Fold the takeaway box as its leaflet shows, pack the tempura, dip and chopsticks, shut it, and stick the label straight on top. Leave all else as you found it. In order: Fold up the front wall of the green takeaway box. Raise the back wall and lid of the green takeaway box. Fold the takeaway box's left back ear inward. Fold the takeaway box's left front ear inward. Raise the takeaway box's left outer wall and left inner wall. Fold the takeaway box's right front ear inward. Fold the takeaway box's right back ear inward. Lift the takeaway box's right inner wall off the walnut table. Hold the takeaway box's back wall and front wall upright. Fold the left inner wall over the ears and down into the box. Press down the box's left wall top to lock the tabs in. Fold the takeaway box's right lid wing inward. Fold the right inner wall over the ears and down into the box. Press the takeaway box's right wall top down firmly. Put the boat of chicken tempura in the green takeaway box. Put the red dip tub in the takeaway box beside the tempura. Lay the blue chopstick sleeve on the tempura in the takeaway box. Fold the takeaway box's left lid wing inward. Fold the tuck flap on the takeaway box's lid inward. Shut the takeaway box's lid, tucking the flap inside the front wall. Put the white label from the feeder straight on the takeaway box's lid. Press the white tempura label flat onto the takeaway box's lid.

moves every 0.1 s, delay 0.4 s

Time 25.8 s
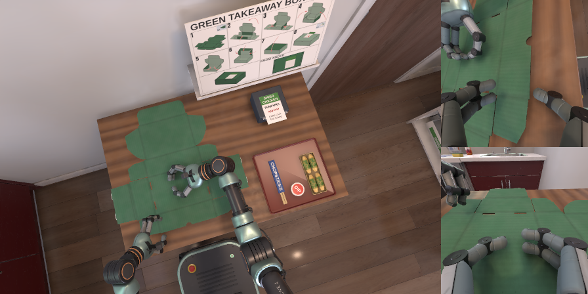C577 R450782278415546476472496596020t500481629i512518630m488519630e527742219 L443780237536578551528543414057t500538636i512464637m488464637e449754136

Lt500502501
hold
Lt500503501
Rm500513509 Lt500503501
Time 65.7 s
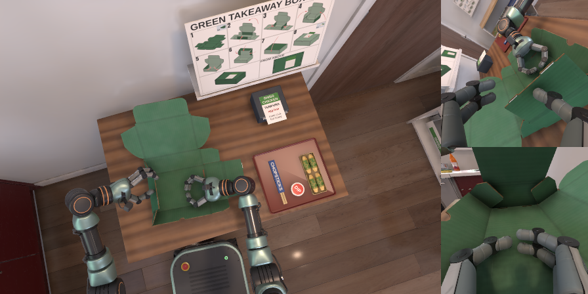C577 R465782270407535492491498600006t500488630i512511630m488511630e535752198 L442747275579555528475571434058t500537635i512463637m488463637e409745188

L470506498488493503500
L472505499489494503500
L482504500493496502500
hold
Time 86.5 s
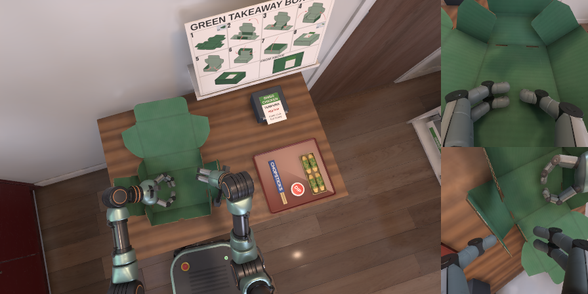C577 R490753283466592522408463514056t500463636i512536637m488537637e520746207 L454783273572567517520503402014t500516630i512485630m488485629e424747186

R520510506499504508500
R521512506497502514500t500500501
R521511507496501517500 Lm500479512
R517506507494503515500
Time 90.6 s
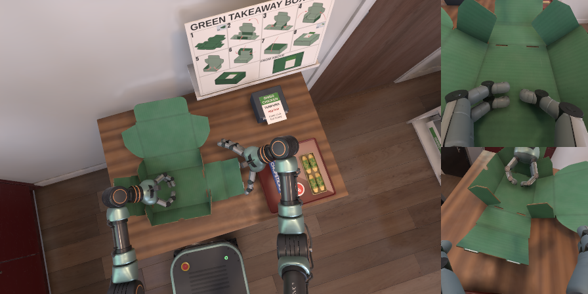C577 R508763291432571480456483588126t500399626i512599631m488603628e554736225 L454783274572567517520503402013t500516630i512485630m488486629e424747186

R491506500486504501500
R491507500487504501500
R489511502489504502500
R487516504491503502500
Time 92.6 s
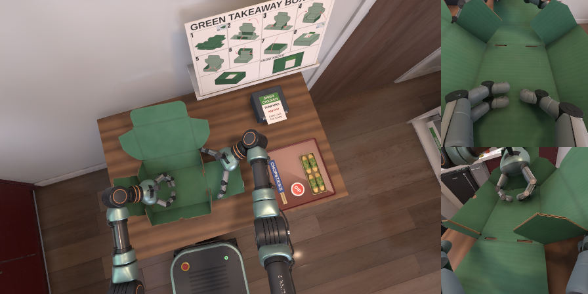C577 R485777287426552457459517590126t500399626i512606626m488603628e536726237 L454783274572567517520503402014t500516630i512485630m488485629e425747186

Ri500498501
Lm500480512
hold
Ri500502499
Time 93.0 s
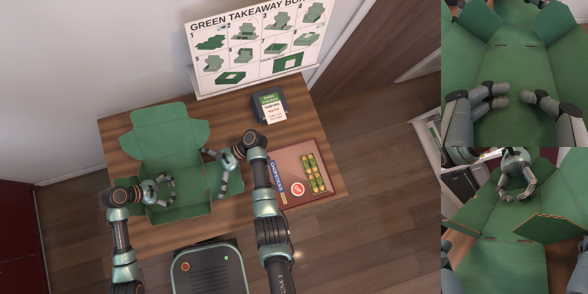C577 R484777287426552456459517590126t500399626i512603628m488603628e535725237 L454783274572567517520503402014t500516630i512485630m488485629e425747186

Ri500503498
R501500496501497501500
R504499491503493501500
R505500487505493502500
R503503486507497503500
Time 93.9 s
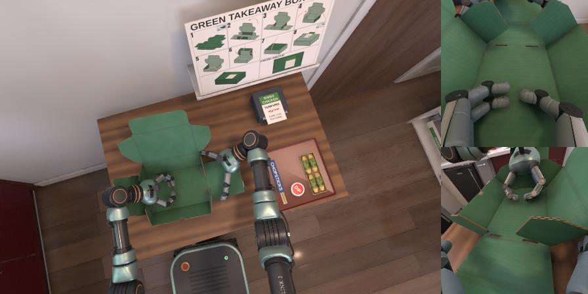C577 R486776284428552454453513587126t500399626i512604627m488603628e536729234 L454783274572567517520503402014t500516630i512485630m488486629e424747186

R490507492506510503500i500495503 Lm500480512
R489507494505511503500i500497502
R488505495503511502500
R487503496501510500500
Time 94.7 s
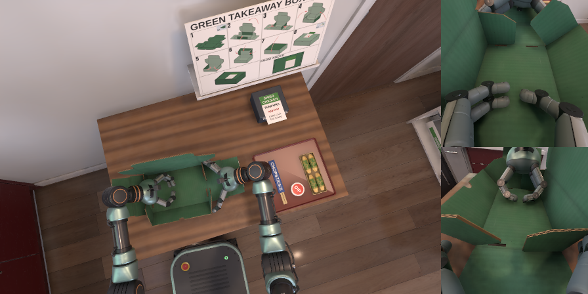C577 R482781277416552485475487596126t500399626i512601629m488603628e544749207 L454783274572567517520503402014t500516630i512485630m488486629e424747186

hold
R496500500498498500500
R494498501495498501500
R494496502494498503500
R494495502493497503500
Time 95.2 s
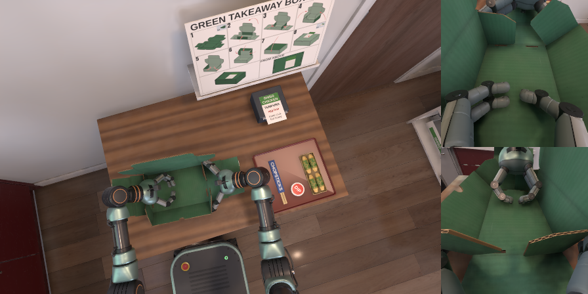C577 R480781276415552491482488598126t500399626i512603628m488603628e543750204 L454783274572567517520503402014t500516630i512485630m488486629e424747186

R494495503493497503500i500501499
R494494504493498503500i500499500m500498501
R495495504495498502500m500488507
R496497504m500487508
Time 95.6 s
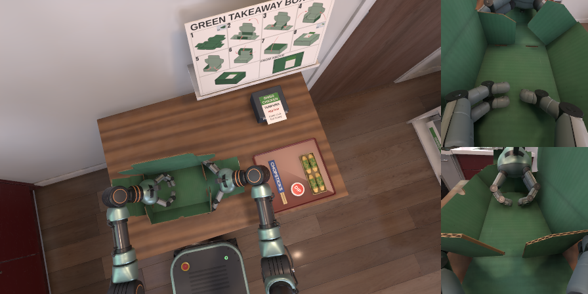C577 R480779277413549488482492598126t500399626i512600630m488603628e543749206 L454783274572567517520503402014t500516630i512485630m488486629e424747186

R497498504499498500500i500501499m500487508
R497498505m500489507
R498498505t500504504i500496503m500499500
R499498505m500504498
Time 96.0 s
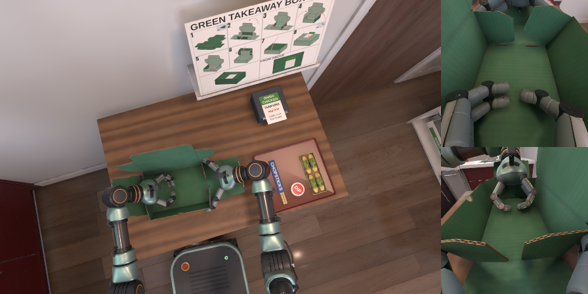C577 R479777278411543483481500598126t500399626i512599631m488599631e543747210 L454783274572567517520503402014t500516630i512485630m488486629e424747186

Rt500507506i500493505m500503498
Rm500499500
Ri500494503m500496502
R499499501
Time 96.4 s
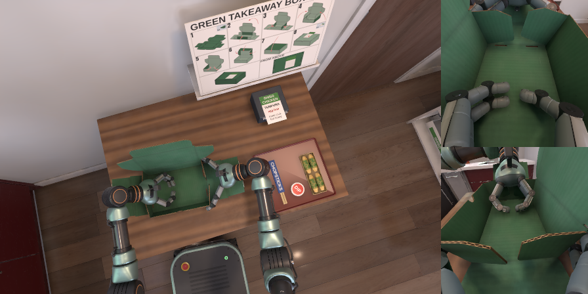C577 R479777280411543482481501598126t500399626i512598631m488587638e542746212 L454783274572567517520503402014t500516630i512485630m488486629e424747186

R500499500501500501500m500498501
R501499499t500504502i500496502m500498501
R501499499500500501500t500504502m500498501
R501499500t500503502i500496502
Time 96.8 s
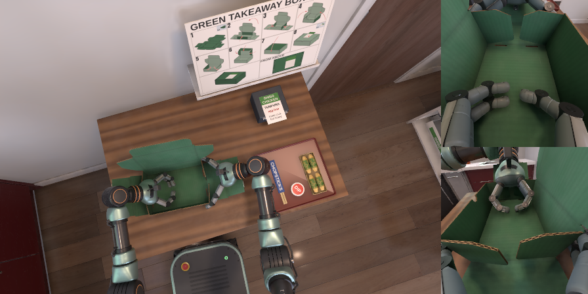C577 R479776280412543481480501598126t500403630i512594634m488588637e542746213 L454783274572567517520503402014t500516630i512485630m488486629e424747186

R501500500500500501500i500496502m500498501
R502500499i500496503
Rm500496502
Rt500502502i500496503m500495503
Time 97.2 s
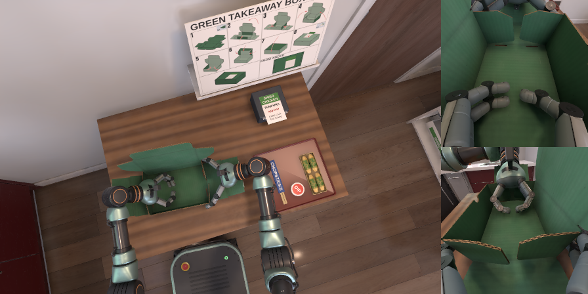C577 R480776280411542482480500598126t500406632i512591635m488586638e543746212 L454783274572567517520503402014t500516630i512485630m488486629e424747186

Rt500503502m500494503
Rt500504503i500495503m500493504
Rt500504503i500495503m500492504
Rt500504503i500495503m500491505
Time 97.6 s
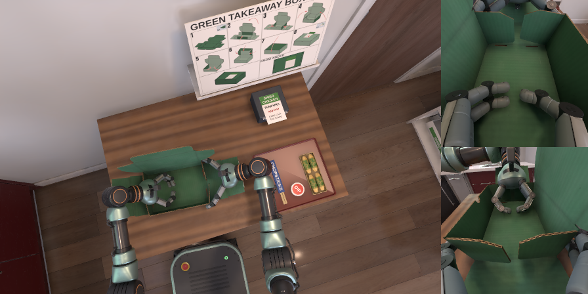C577 R481775279411541482480500598126t500407632i512589636m488585639e544746212 L454783274572567517520503402014t500516630i512485630m488486629e424747186

Rt500505503i500495503m500489505
Rt500506504i500494503m500488506
Rt500507504m500487506
Rt500507504i500495502m500486506
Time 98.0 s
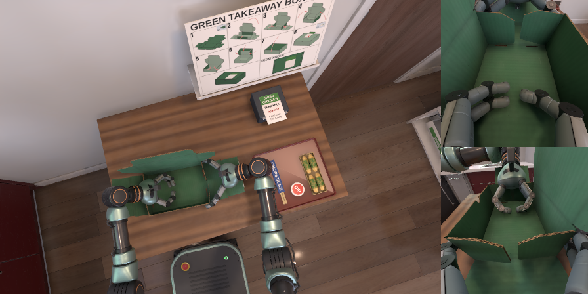C577 R481775279411541482480500598126t500409634i512587638m488583640e544746212 L454783274572567517520503402014t500516630i512485630m488486629e424747186

Rt500507504i500495503m500484506
Rt500507504i500494503m500483506
Rt500507504i500494503m500481507
Rt500508504i500493503m500480507
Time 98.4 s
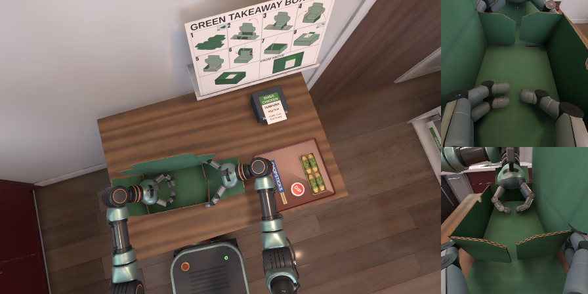C577 R481775279411541482480500598126t500411636i512583640m488581642e544746212 L454783274572567517520503402014t500516630i512485630m488486629e424747186

Rt500509504i500493503m500478507
Ri500492503m500477507
Rt500510505m500476508
Rt500510505i500492504m500474508
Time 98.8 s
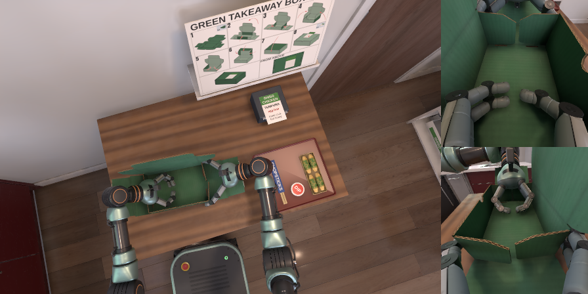C577 R481775280411541482480500598126t500414638i512581641m488579643e544746212 L454783274572567517520503402014t500516630i512485630m488486629e424747186

Rt500511505
R499500500500500500500t500510505i500493503
Rm500474507
Ri500494502
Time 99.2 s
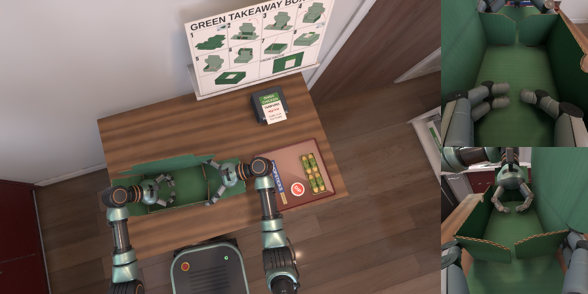C577 R481775280411541482480500598126t500415638i512578642m488578643e544746212 L454783274572567517520503402014t500516630i512485630m488486629e424747186

Rt500510505m500474507
R499500501
hold
R499500500
hold
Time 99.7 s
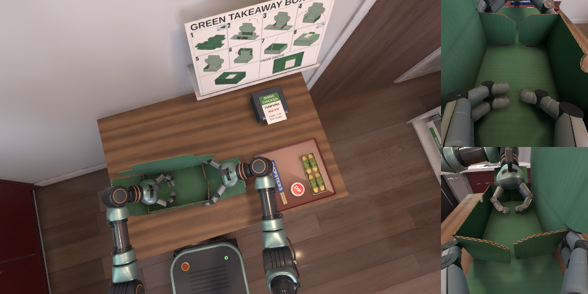C577 R481775280410541482481500598126t500414638i512577643m488576644e544746212 L454783274572567517520503402013t500516630i512485630m488486629e424747186

R499500501 Lm500479512
hold
Rt500517508i500490505m500469508
Rt500520510i500487506m500466509
Rt500518508i500489505m500474507
Rt500508504i500496501m500487504
Rt500501500i500501499m500501499
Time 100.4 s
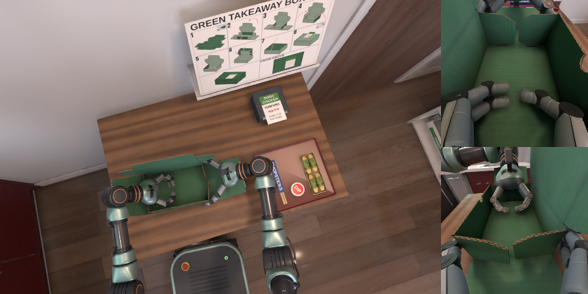C577 R481775281410541483481500598126t500413638i512576643m488575645e544746213 L454783274572567517520503402014t500516630i512485630m488486629e424747186

Rt500499499i500503499m500502500
Rt500498497i500503499m500503499
Rt500496497i500503500m500503499 Lm500479511
Rt500492493i500509495m500510493
Rt500492493i500512492m500511491
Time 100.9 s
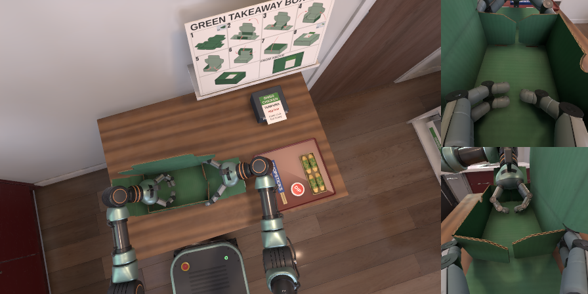C577 R481775281410541483481499598126t500412637i512576644m488576645e544746213 L454783274572567517520503402014t500516630i512485630m488486629e424747186

Rt500493494i500510493m500508493
R498502499500500501500t500499500i500497502m500496503
R496503497499500502500t500510507i500482509m500486508
R496503498499501502500t500521513i500472513m500477511
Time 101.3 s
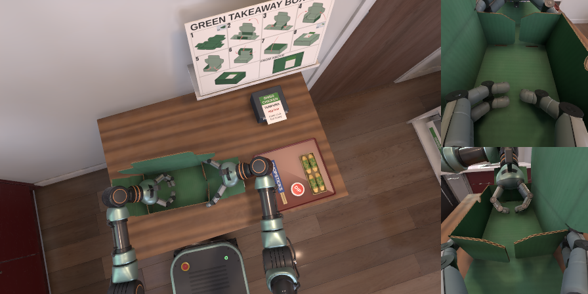C577 R481775280410541482481500598126t500407633i512583641m488582643e544746213 L454783274572567517520503402014t500516630i512485630m488485629e424747186

R495503499499501502500t500527515i500468513m500474510
R494503499499501502500t500522511i500479508m500478507
R494504498498500502500t500519509i500479508m500479507
R494504498499500501500t500512506i500486506m500486506
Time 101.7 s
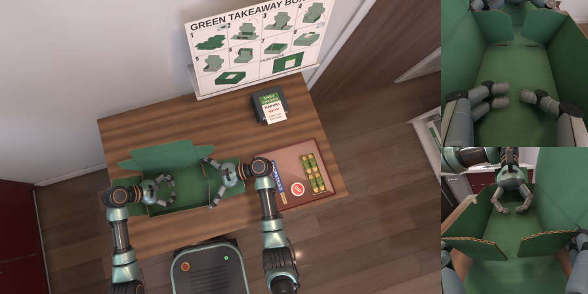C577 R481775280410539482481500598126t500402629i512590637m488585640e544746212 L454783274572567517520503402014t500516630i512485630m488485629e424747186

R496504498t500506504i500491504m500492504 Lm500480512
Rt500503502i500496502m500496502
Rt500497498i500503499m500501499
Rt500503502i500496502m500493503
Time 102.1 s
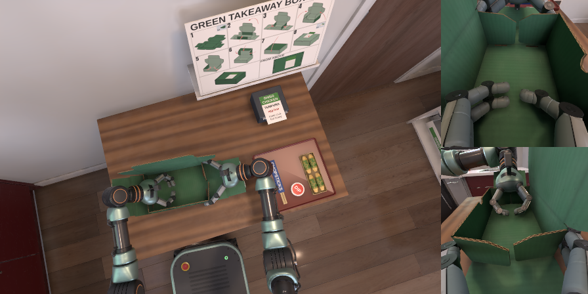C577 R481775280408536484482499598126t500414637i512576644m488576644e545746212 L454783274572567517520503402014t500516630i512485630m488486629e424747186

Rt500513507i500485506m500484506
Rt500524510i500474508m500474508
R497503499t500524510i500474508
Rt500521508i500478507 Lm500481512
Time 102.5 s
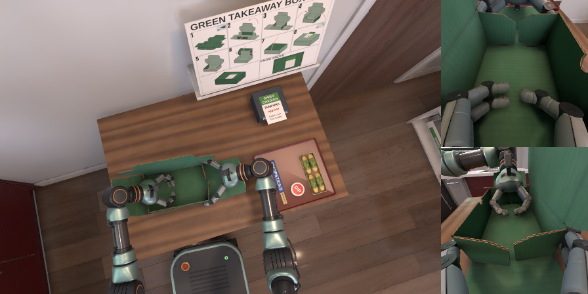C577 R481775280408536484483499598126t500412637i512579643m488578644e545746212 L454783274572567517520503402014t500516630i512485630m488485629e424747186

Rt500516507i500484506m500481506
Rt500509505i500490505m500487505
Rt500504503i500494504m500491504
Rt500503502i500494503m500493503
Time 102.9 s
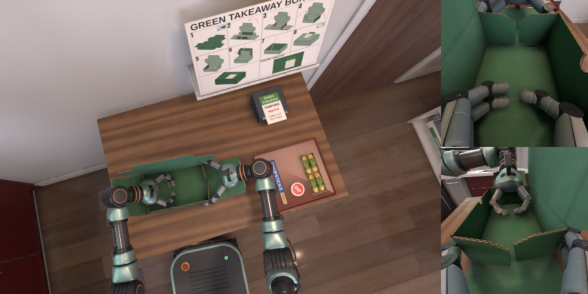C577 R481775280408536485483499599126t500415638i512576644m488577645e545747211 L454783274572567517520503402014t500516630i512485630m488485629e424747186

Rt500509505i500487505m500487505
Rt500508505m500488505
R497503499t500513506i500484505m500484505
R498503500t500514506i500484505m500484505
R498503500i500486505 Lm500482512
Rm500485505
R499502500t500510505i500491504m500488504
Rt500508505i500491504m500490504
Rt500508504i500492504
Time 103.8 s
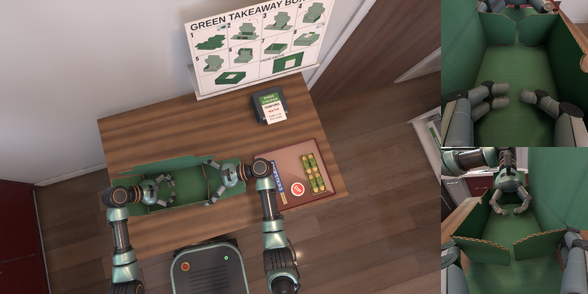C577 R481775280408536484483499599126t500413637i512576644m488576645e545746212 L454783274572567517520503402014t500516630i512485630m488485629e424747186

Rt500512506i500487505m500487505
Rt500516507i500484505m500484505 L499501501500500500500
Rm500483505 L499501500498500499500
Rt500516507i500485505 L501504498497501498500
Rt500513506i500489504m500487504 L498494494496501499500m500488506
Rt500508505i500494503m500492503 L494476493m500490505
R499502499t500505503i500498502m500496502 L490462493498500499500m500500499
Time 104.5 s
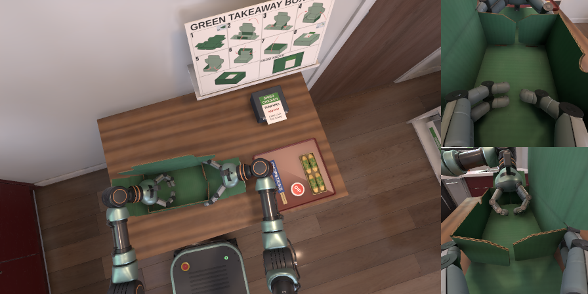C577 R481775280408536484483499599126t500413637i512577644m488577645e545747212 L453782274572568517520503402015t500516630i512485630m488484632e425747186

Rt500503502i500500501m500499501 L486458491498500500500m500511493
Rt500502501i500500501m500500501 L483461488499501499500m500513492
Rt500505503i500496502m500497502 L480465485m500510494
Rt500512506i500488504m500489504 L476468482501501498500m500506496
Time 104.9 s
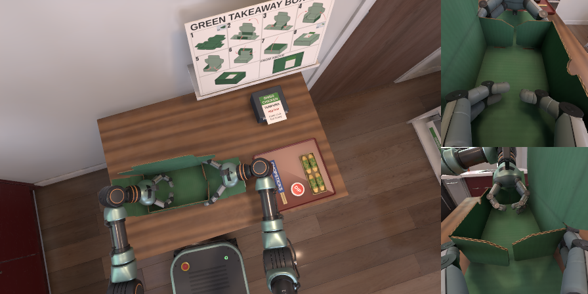C577 R481775281408536484483499599126t500412636i512575644m488575645e545747211 L452778272572568514520499402021t500516630i512485630m488471640e424747186

Rt500519509i500482506m500483506 L474471480501502498500
Ri500484505m500484505 L473472479501502497500
Rt500520510i500484506m500483506 L473471479501501497500
Rt500515508i500488505m500486505 L481480485501501498500
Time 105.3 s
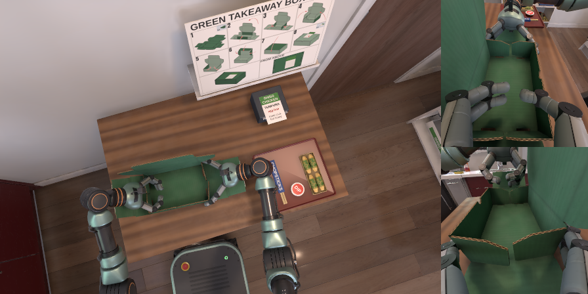C577 R481776281408536484483499598126t500411636i512579644m488578645e545747211 L445761268573567513520498402015t500516630i512485630m488482632e417747186

Rt500512507i500492504m500489504 L492492493
Rt500509505i500493503m500492503
Rt500508505i500494503m500493503 L501500500
Rt500507504i500495502m500495502
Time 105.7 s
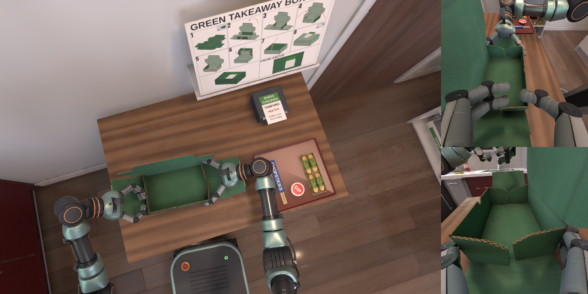C577 R481775281408536484482500598126t500412637i512576645m488576645e545747212 L433748259575565513518499402014t500516630i512485630m488485631e402746182

Rt500505503i500497501m500497501
Ri500497501m500497501 Lt500501501i500499501m500499501
Lt500510509i500490509m500492508
Lt500529517i500471517m500471517
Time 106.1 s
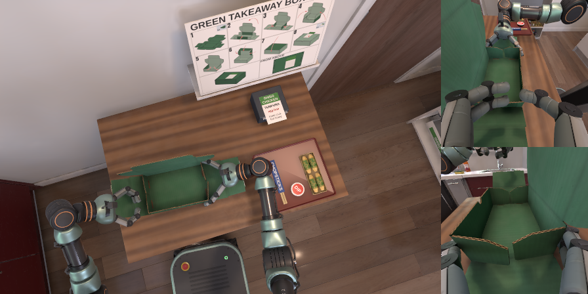C577 R480775281408536484482500598126t500411637i512577645m488577645e545746212 L431746257576564513517500401014t500516630i512485630m488485630e399746181

Lt500548516i500453516m500453516
Lt500546508i500455509m500454509
Lt500533500i500470501
Lt500517497i500482498m500482498
hold
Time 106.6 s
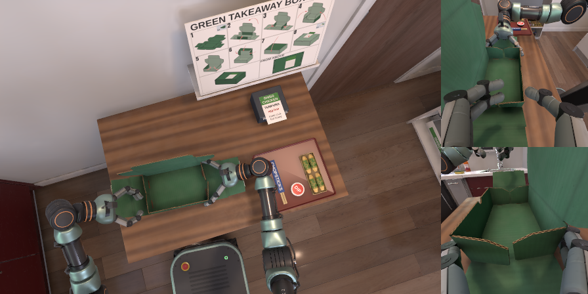C577 R480776281408536483482500598126t500411637i512578644m488578645e545746212 L431746257576564513517500401046t500532643i512469643m488469643e399746181

hold
Rt500507504i500495502m500495502 L482501487503501502500t500499500i500500499m500500499
Rt500509505i500493503m500493503 L463503475506503503500t500493502i500506501m500506501
Rt500510505 L455504470507504503500t500497500i500503500m500503500
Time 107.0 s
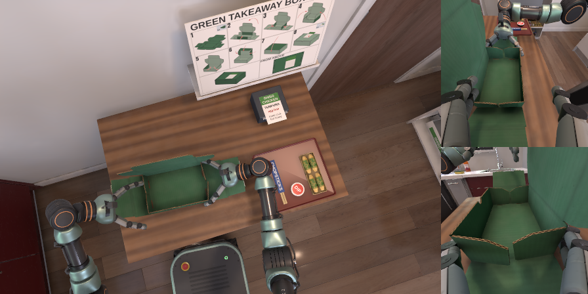C577 R480776281408536483482500598126t500411637i512578644m488578645e545746212 L431746257576564513517500401126t500574646i512428648m488428648e399746181

Ri500493503m500493503 L456505471507505503500t500497499i500504499m500504499
Rm500492503 L456510475508506503500t500499498i500503499
Rt500510505i500491504m500490504 L458515480508506502500t500498499i500503499m500503499
Rt500512506i500490504m500489504 L463523485509507502500t500496500i500504500m500504500
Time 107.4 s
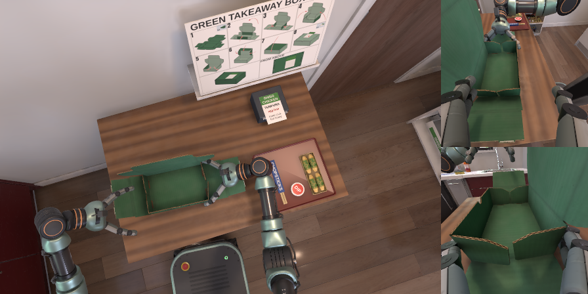C577 R480776281408536483482500598126t500412637i512578644m488577645e545747212 L421747251574566515514506401125t500571647i512429647m488429648e390745174

Ri500489504m500489504 L472528491509508502500t500496500i500505500m500505500
L487530498507507501500t500496500i500505500m500505500
Rt500509504i500493503m500492503 L501528503506506500500t500496500i500505500m500505500
Rt500503502i500498501m500498501 L513518506506504500500i500505500m500505500
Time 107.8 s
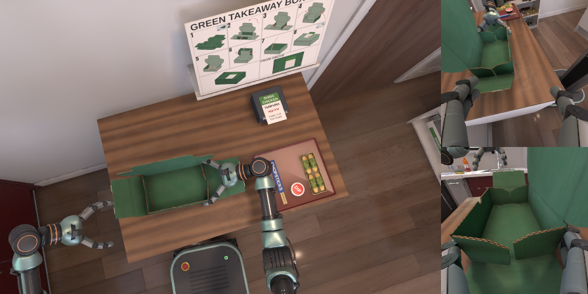C577 R480776281408536483482500598126t500413637i512578644m488577645e545746212 L402753241573567516505518402119t500569645i512433647m488433647e369735157

Rt500499500i500502500m500501500 L520507507505504500500t500494500i500505500m500505500
Rt500499499i500502499m500502499 L522495508504504500500t500498500i500505500m500505500
L520489508504503501500t500497500i500504500m500504500
L512491504t500498500
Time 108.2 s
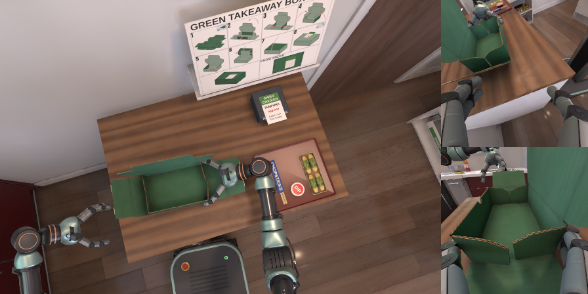C577 R480776281408536483482500598126t500412637i512577644m488577645e545746212 L398765241574565516496529404107t500563646i512439647m488439647e370736154

L505495501501501500500t500497500
Li500502500m500502500
Rt500501501i500498501 Lt500493501i500507501m500507501
Rt500498499m500497501 Lt500486501i500511501m500512501
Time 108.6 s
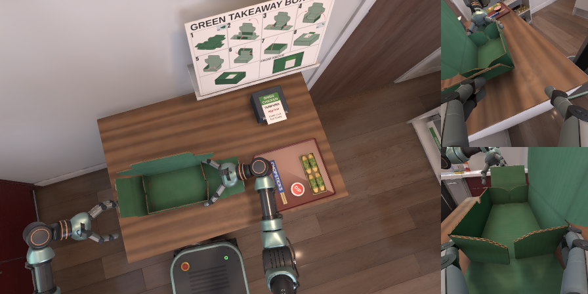C577 R480776281408536484482500598126t500410635i512581643m488580644e545747212 L406763245575564517491535407098t500560646i512445647m488444647e376740157

Rt500502501i500496502m500494502 Lt500499500i500498500m500499500
R501499498t500506503i500493503m500492503
R502499497t500508505 L501500498t500507499i500493499
R502499497t500509505i500492503m500493503 L502499498
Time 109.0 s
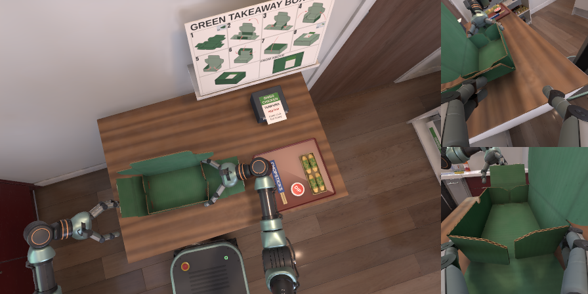C577 R480776281408536484482500598126t500409635i512581642m488580644e545747212 L406763245575564516490535407090t500555646i512448647m488448647e377741158

R502499498t500509505m500491504
Rt500507504i500495502m500492503 L501499500
Rt500505503i500497502m500493503
Rt500503502i500498501m500495502 Lt500496500i500503500m500502500
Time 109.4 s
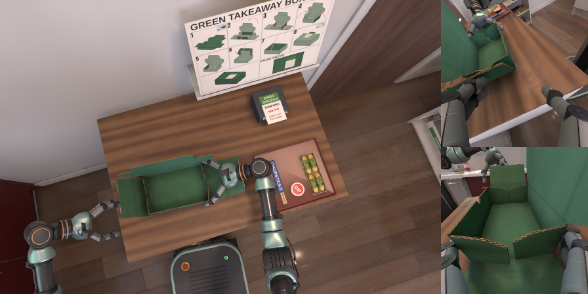C577 R481776280408536484482500598126t500411636i512578644m488577645e545747211 L407763244575564516490535407092t500555646i512446647m488446647e377741158

Rt500502501i500499501m500498501 L504498500503502501500t500493500m500503500
Rt500500499i500500499m500501500 L508496502506504501500t500497500i500502500m500501500
Rt500499499i500501499m500502499 L510495503507505501500t500497500i500505500m500505500
L509494505508506502500
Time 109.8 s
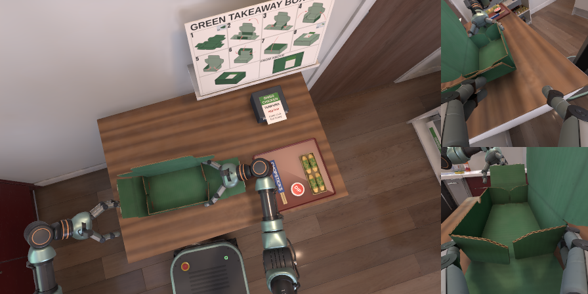C577 R481776280408536484482500598126t500412637i512578644m488577645e545747211 L407763245575564516490535407093t500555646i512446647m488446647e377741158

L505496504506505502500
Lt500498500i500503500m500503500
Lt500488500i500510500m500510500
Rt500502501 Lt500478498i500518499m500517499
